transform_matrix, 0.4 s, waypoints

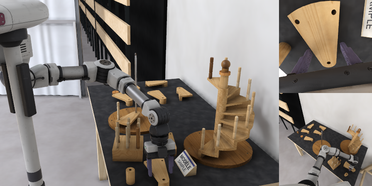R 395 -530 41, -12 -10 -99, 65 -76 0, 72. Base. Camera -509 -901 746, 83 42 -36, 45 -89 0
matrix: 0.752 0.649 -0.116 0.395 0.641 -0.761 -0.100 -0.530 -0.153 0.001 -0.988 0.041; gripper: 0.072
base: 0.000 0.000 0.000

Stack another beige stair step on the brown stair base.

matrix: 0.752 0.649 -0.116 0.394 0.641 -0.761 -0.103 -0.530 -0.155 0.003 -0.988 0.035; gripper: 0.032
